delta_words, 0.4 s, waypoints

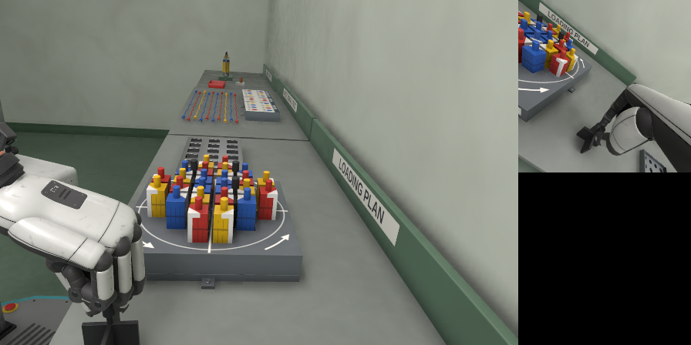R -173 345 376, 7 100 3, 99 -7 13, 1, tips 21 49 177, 23 81 178, 9 62 101, -14 57 90, -30 56 81. Camera 443, 3 37 93, 100 -7 0

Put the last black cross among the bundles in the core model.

R right 1 up 29 away 3 close 1t501512496i502489496m500500493r500501493l500502495
